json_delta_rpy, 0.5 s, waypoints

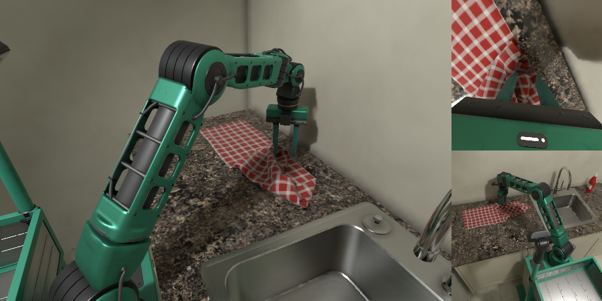R 875 255 946, 0 0 -100, 77 -64 0, 50. Camera 396 -430 1444, 30 81 -51, 92 -38 -5

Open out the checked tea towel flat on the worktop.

{"arm": {"position": {"x": -1.3, "y": 2.5, "z": -21.0}, "rotation": {"roll": 0.1, "pitch": -0.1, "yaw": 0.2}, "grip": 0.11}}
